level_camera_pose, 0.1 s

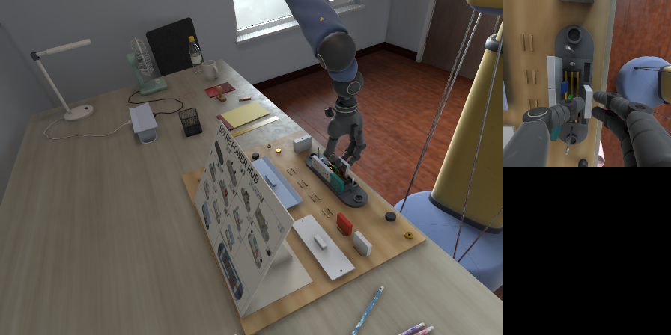R 210 630 726, 2 100 -1, 91 -1 41, 13, tips 0 -16 177, 15 20 178, -15 19 178. Camera 707, -9 65 76, 99 13 0
R553657432502600499591499541013t500500500i500500500m500500500

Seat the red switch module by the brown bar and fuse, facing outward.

R552657431502600499591499541013
